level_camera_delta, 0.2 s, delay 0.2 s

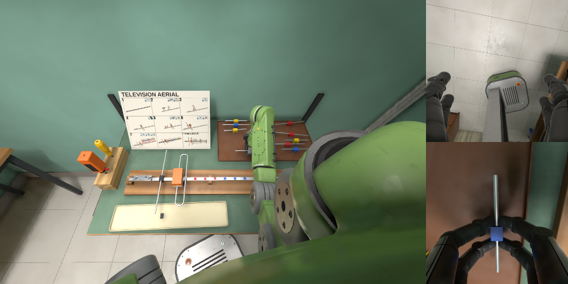R 192 724 452, 0 100 0, 1 0 -100, 1, tips 19 -9 145, 18 9 145, -18 8 145, -18 -9 145. L -485 621 -311, 0 100 0, -15 0 99, 126, tips 18 74 147, 18 -74 147, -18 -74 147, -18 74 147. Base. Head -25 55. Camera 756, 0 82 57, 100 0 0

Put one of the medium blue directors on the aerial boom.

R455458488500519500499t500508496i500488495m500488495r500512494 L500500500 B500500500
